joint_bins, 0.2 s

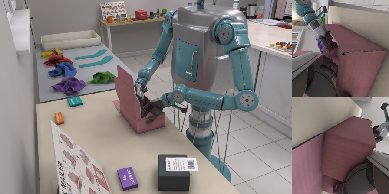R joints 4 34 -40 111 18 -22 -61, 431 -104 36, 84 0 -54, 1 100 1, 0, tips 11 37 124, 23 49 124, 5 50 124. L joints 11 37 -38 118 35 -43 -60, 422 111 60, 67 -1 -74, 1 100 0, 41, tips 13 -20 124, 21 -78 125, 4 -73 124. Torso joints 356. Base. Camera 890 1107 718, -38 -81 -44, -90 44 -3

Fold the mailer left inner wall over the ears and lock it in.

128 128 128 128 128 128 128 0 128 128 128 128 128 128 128 128 128 128 129 127 125 130 130 126 60 129 125 128 128 132 127 128 130 128 128 128 128 128
